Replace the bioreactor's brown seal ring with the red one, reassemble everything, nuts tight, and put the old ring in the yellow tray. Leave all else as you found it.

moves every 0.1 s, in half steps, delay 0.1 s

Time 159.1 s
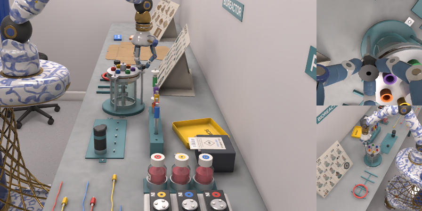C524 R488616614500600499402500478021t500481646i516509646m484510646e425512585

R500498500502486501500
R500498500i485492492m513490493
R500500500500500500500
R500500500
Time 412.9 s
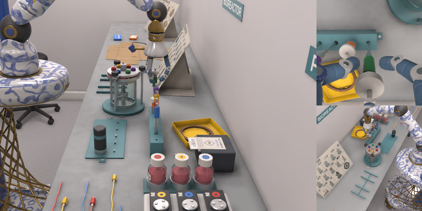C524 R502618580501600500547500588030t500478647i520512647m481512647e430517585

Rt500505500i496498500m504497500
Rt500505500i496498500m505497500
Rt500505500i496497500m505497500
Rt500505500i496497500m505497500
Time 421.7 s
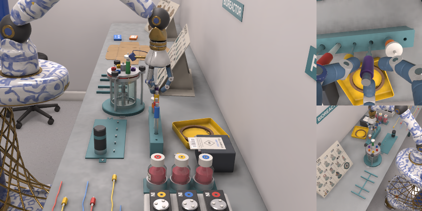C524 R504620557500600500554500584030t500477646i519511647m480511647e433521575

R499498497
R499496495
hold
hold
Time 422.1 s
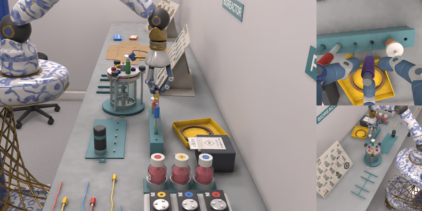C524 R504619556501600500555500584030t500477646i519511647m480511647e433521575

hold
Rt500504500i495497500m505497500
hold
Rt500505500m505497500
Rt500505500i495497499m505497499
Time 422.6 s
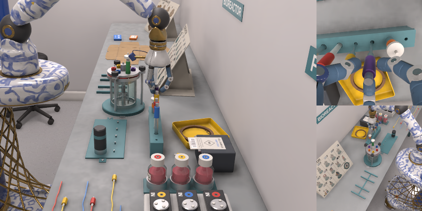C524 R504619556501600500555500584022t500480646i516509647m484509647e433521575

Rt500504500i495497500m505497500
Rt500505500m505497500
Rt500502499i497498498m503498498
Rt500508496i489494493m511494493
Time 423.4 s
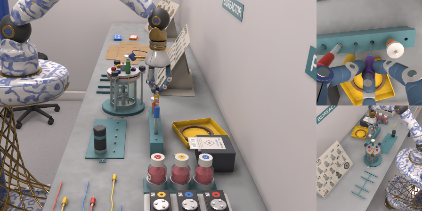C524 R504619557500600500555500584012t500486646i511507646m488507646e433521575

hold
R500474500
R500446500
R500418500500502500500
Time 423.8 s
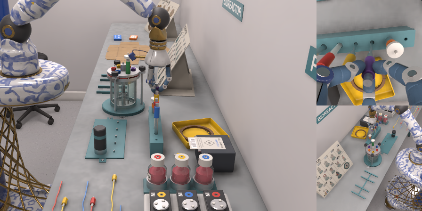C524 R504616556501600500555500584012t500485646i511507646m488506646e431519575

R499400502500504500500
R493392515500514500500
R486394531500526500500
R478404552499532502500
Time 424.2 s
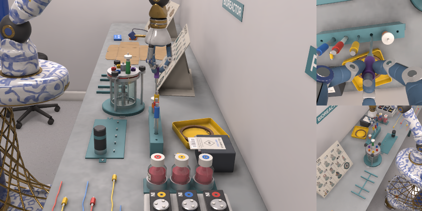C524 R503595559501600500561500580012t500485646i511507646m488506646e424512578

R473416568499534502500
R469430579500534500500
R464440588502534501500
R461450593502532501500i483488489m519490488
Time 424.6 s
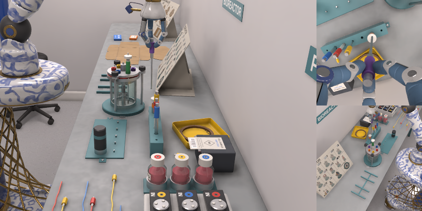C524 R496578573501600499578500562012t500485646i511507646m488506646e414505586

R460460597500532500500
R458470601500534500500
R457480603502534501500
R458490601502532501500
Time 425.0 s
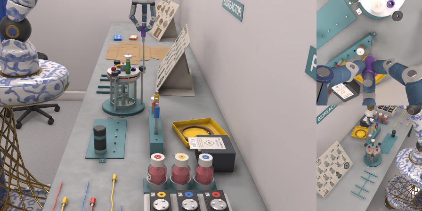C524 R487570594501600499591500541012t500485646i512507646m488507646e405500592

R461498596502530501500
R470510573502524501500
R482520545502516501500
R491516518
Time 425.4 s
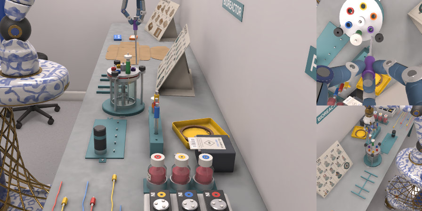C524 R479571612500600499597500523012t500485646i512507646m488507646e400498596

R497506505500502500500
hold
R501498498
R501502498
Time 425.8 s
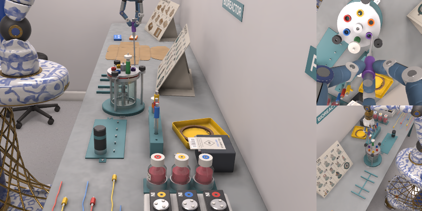C524 R479572614500600499598500521012t500485646i512507646m488507646e400498596

R501516498497500505500
R501534498495500509500
R503564499496500507500
R500586500
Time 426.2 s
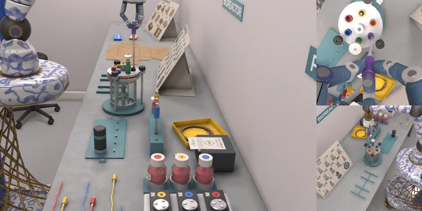C524 R479577613497600497598504521012t500485646i512507646m488507646e404500597

R498600499e523514516
R498602499
R500586500
R498566499
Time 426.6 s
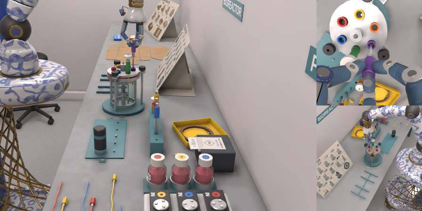C524 R479599613496600497598505520012t500485646i512507646m488507646e410503600

R498544499
R500532500
R500526500
R500524500
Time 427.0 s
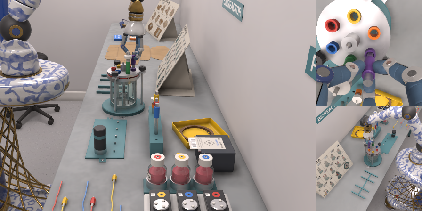C524 R479608613496600497598505520012t500485646i512507646m488507646e413505601

R500514500
hold
hold
hold
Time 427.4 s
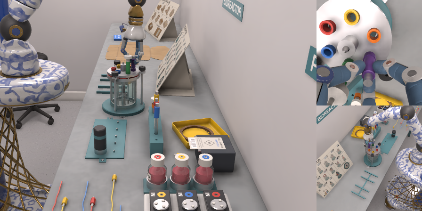C524 R479611613496600497598505520012t500485646i512507646m488507646e413506602

Rt500507497i491494495m510495495
Rt500500501i499500500m501500500
Rt500499500i501500500m499500500
Rt500499500i501501500m499501500
Rt500498499i501501499m499501499
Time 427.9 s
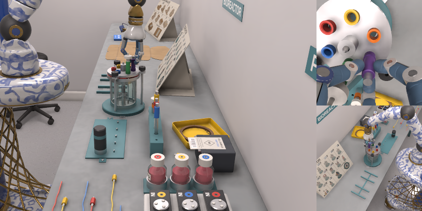C524 R479611613496600497598505520016t500483647i513508647m486508647e413506602

Rt500498499i502501499m498501499
Rt500494500i506503500m494503500
hold
hold
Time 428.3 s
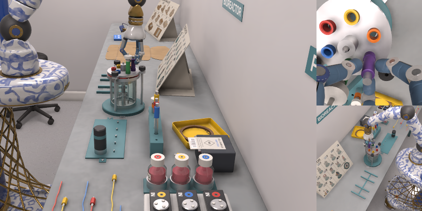C524 R479611613496600497598504520026t500478646i518510646m482510646e413506602

hold
Rm499501500
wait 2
R500474500
R500444500500498500500
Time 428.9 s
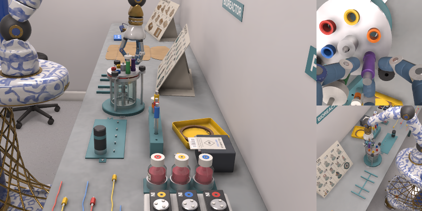C524 R479609613496600497598504520030t500477646i520511646m480511646e413505601

R501418494500492500500
R506408483500484500500
R518426455500478500500
R528456426500474500500
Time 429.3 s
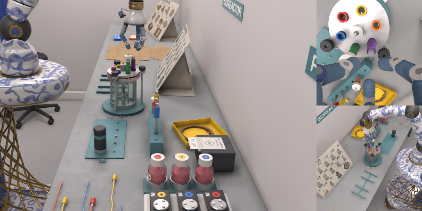C524 R481592609497600497595504531030t500477646i520511646m480511646e407501597

R536488405503472499500
R538508397503470499500
R537518396501470498500
R537524396501470498500
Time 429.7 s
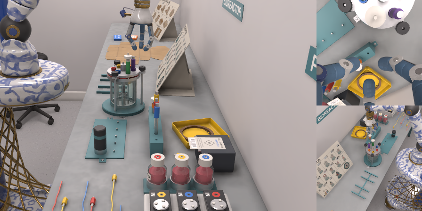C524 R489592588498600498586502550030t500477646i520511646m480511646e413504590

R537528396501470498500
R537532396501470498500
R536536398501470498500
R535540400501468498500
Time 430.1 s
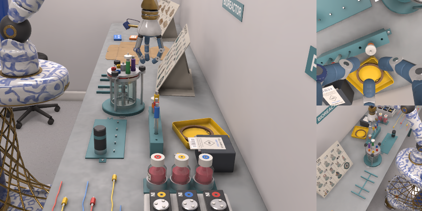C524 R497598566499600499573501568030t500477646i520511646m480511646e422510581

R532550407501468498500
R528562419501472498500
R518576448500478500500
R507584476498486499500
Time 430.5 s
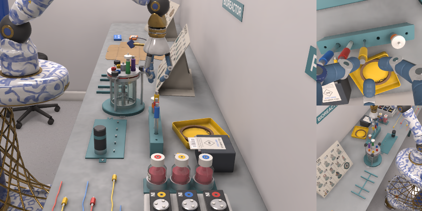C524 R503611549499600500558500582030t500477646i520511646m480511646e431520571

R503574495
R500552500499498497500
R499526502
R499508502
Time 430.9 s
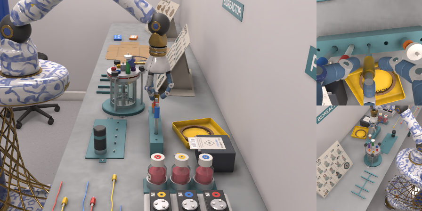C524 R503623548500600500555500583030t500477646i520511646m480511646e434524569

hold
hold
R503498499
R505498499
hold
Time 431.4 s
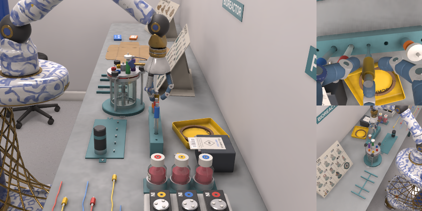C524 R504623548501600500555500583030t500477646i520511646m480511646e434524569

R501500498
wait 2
Rt500502500i498499500m502499500
Rt500505500i496498500m504498500
hold
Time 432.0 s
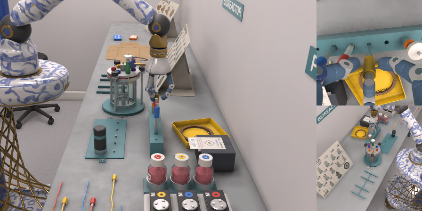C524 R504623548501600500555500583026t500479646i518511646m481511646e434524569

Rt500505500i496498500m504498500
Rt500505500i496498500m504498500
Rt500505500i496498500m504498500
Rt500505500i496497500m504497500
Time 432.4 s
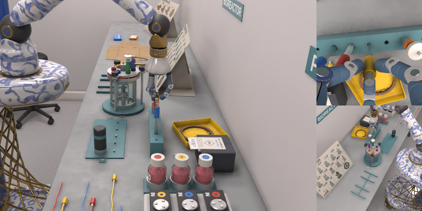C524 R504623548501600500555500583016t500485647i514508647m486508647e434524569

Rt500499500i500499500m504497500
Rt500503498i496497498m503498498
Rt500510495i488493493m510494494
Rt500514494i484491491m514493492
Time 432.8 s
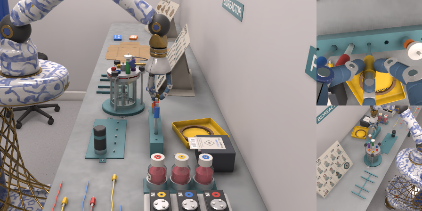C524 R504623548501600500555500583013t500485647i513507647m488507646e434524569

Rm513493492
Ri486492492
hold
Ri486491492
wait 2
R502476501
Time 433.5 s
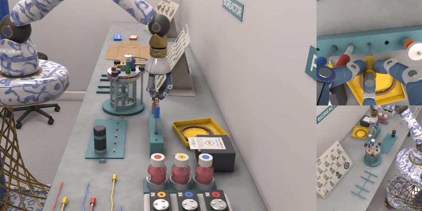C524 R504623548501600500555500583012t500486647i512508646m488507646e434524569

R502448501
R499418502t500512494i485491491m514492492
R493402503t500511494i486491492m513492492e475468515
R477400514502504501500t500512494i486490491m514492492
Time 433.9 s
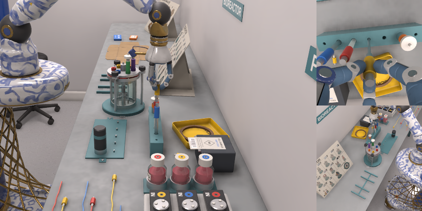C524 R504608548501600500555500583012t500486646i512508646m488507646e430519571

R459406529500506500500t500514493i484489490m516491490
R443420545499506502500t500515492i482488488m518490489
R434430556t500516491i481487487m519489488
R434440568501504503500
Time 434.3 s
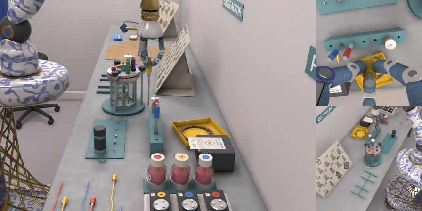C524 R493590557501600499558500581012t500487646i512508646m488507646e416507577

R432448574502506501500
R435454580502506501500
R440456585501506503500
R445460591499506502500
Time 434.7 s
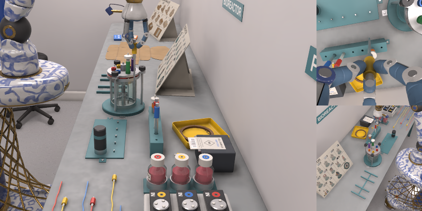C524 R479580573501600500561500579012t500487646i512508646m488507646e400498584

R449464593499506502500
R451468597502506501500
R456472600502506501500
R463476604502506501500
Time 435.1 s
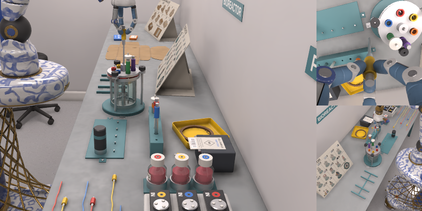C524 R469573594501600499565500576012t500487646i512508646m488507646e388494587

R471484606501506503500
R478494606
R487506599500504500500
R493520573
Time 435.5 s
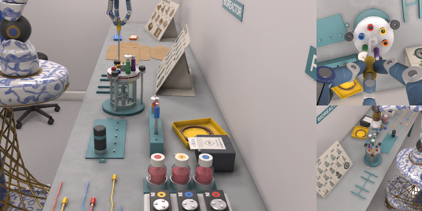C524 R463571616501600499568501574012t500487646i512508646m488507646e387494591

R498530543502504501500t500514493i483488489m516490490
R501522517t500515492i481487487m518489488
Rt500511495i487490492m513492493
hold
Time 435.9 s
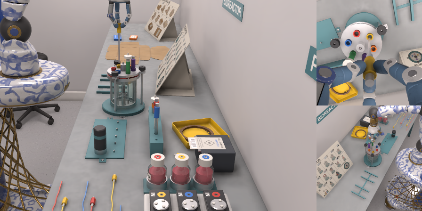C524 R463576622500600499569501573012t500487646i512508646m488507646e390495592

R498498499
R498502499
R498512499
R499528497503500499500
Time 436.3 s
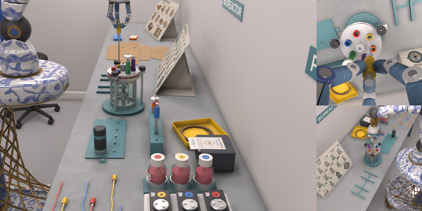C524 R463577622500600499569500573012t500486647i513507646m488507646e389495592

R499554497
R500576500
R500592500t500513493i485489491m515491491
R498596499t500515492i483488489m517490489
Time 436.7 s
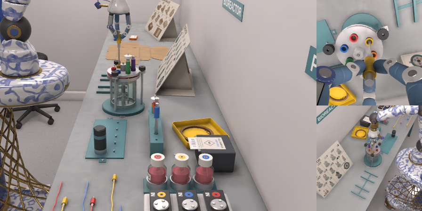C524 R463592621500600500569500572012t500486647i513507646m488507646e394496593

R498580499t500516491i481487487m519489488
R500560500
R500542500m518489488
R498530499
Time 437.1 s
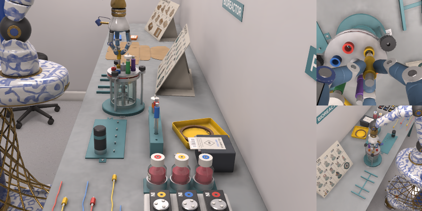C524 R463606621500600500569500572012t500487646i513507646m489507646e400498595

R498524499t500513493i484489490m515491490
R500522500t500511494i487491492m512493492
R500514500
hold
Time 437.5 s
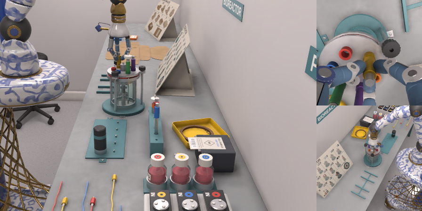C524 R463611621500600500569500572012t500486646i513507646m488507646e403499596

hold
hold
Rt500509496i490493494m509494495
Rt500503499i496497499m503498499
Rt500499500i501500500m499500500
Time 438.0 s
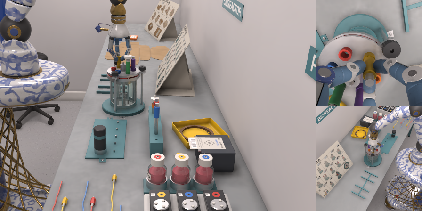C524 R463611621500600501569499572012t500486646i513507646m488507646e402499596

Rt500499500i501501500m499501500
R500500500t500498499i502501499m499501499
Rt500498499m498501499
Rt500494500i505503500m495503500
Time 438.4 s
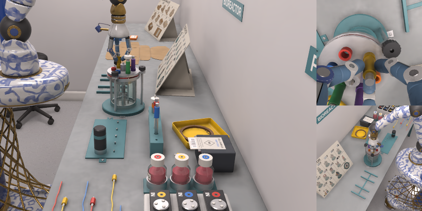C524 R463611621500600501569499572017t500484646i515509646m486508646e403499596

Rt500494500
Rm496502501
Rt500498500i502501500
Rm498501501
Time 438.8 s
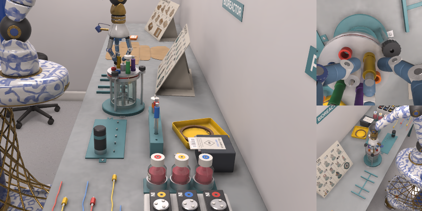C524 R463611621500600501569499572029t500477646i519511647m481511647e403499596

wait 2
R500474500t500495500i505503500m495503500
R504448498500498500500
R516430481500496500500i504502500
R534428462500492500500
